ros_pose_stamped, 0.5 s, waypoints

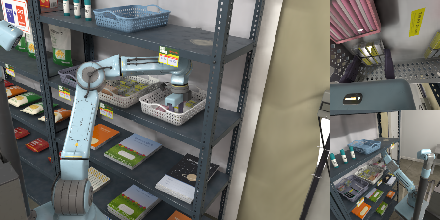R 530 -12 17, 2 -9 -100, 96 28 -1, 55. Base. Camera -257 -761 574, 61 65 -45, 74 -67 5
pose: {position: {x: 0.5302, y: -0.0123, z: 0.0169}, orientation: {x: 0.600, y: 0.799, z: -0.031, w: 0.035}}
gripper: {position: 0.0546}
base: {forward: 0.0000, left: 0.0000, turn_left: 0.000}

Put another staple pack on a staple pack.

pose: {position: {x: 0.5473, y: 0.0086, z: 0.0608}, orientation: {x: 0.560, y: 0.801, z: -0.188, w: 0.101}}
gripper: {position: 0.0455}
base: {forward: 0.0000, left: 0.0001, turn_left: 0.000}
